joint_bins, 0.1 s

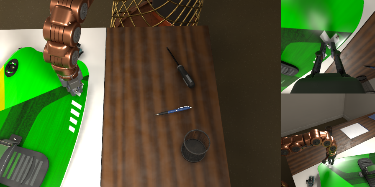R joints -11 33 -8 -5 -3 34 -45, 731 293 67, 0 -1 -100, -95 31 0, 15. Torso joints 617. Camera 954 839 1082, -32 -33 -89, -70 72 -1

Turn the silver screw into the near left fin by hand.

126 128 130 129 128 128 86 39 128
